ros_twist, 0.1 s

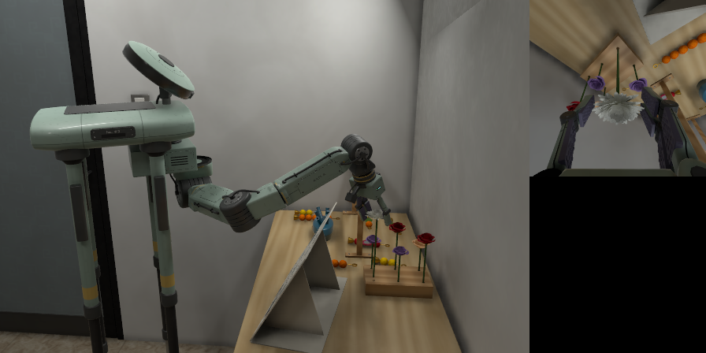R 705 -389 252, 38 14 -91, -35 94 0, 69. Base. Camera -28 -1615 802, 29 91 -29, 95 -31 -2

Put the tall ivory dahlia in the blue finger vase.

twist: {linear: {x: -0.002, y: 0.000, z: 0.007}, angular: {x: 0.00, y: 0.00, z: 0.00}}
gripper: {position: 0.059}
cmd_vel: {linear: {x: 0.000, y: 0.000}, angular: {z: 0.00}}
